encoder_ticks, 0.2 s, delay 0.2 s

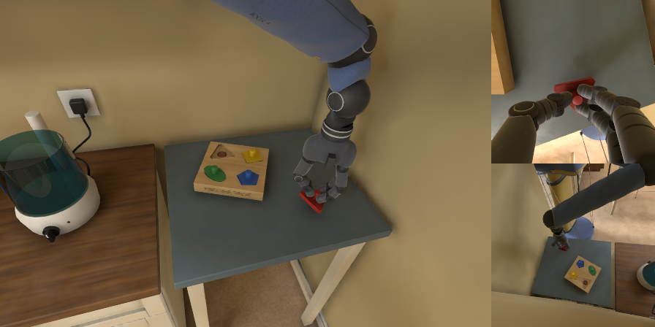R joints 88 19 124 128 64 -22 -43, 252 -630 67, 0 0 -100, -99 16 0, 4, tips 0 -11 176, 15 16 178, -15 14 177. Torso joints 857. Base. Camera 431 -177 551, 0 -75 -67, -100 -5 5
3047,2262,3456,3504,2776,1799,1555,4,0,-11,176,15,16,178,-15,14,177,857,0,0,2048

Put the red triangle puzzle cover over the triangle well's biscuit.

3110,2229,3398,3435,2760,1903,1811,0,0,-2,171,15,6,174,-15,7,175,857,0,0,2048
